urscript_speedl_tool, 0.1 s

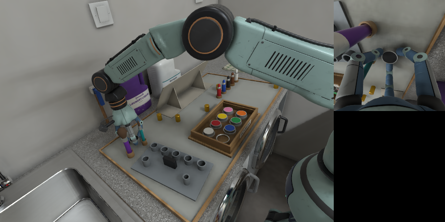R -198 444 511, 10 99 -7, -37 10 92, 35, tips 0 -24 148, 22 14 148, -23 13 147. Base. Camera 475, -8 55 83, 99 15 0

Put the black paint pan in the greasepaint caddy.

speedl(in_tool([-0.002, -0.009, -0.052, -0.06, -0.02, -0.08]), a=5)
rq_move(219)
set_thumb([0.000, 0.029, -0.006])
set_index([-0.038, -0.029, -0.025])
set_middle([0.043, -0.029, -0.017])
set_base([0.000, 0.000, 0.00])
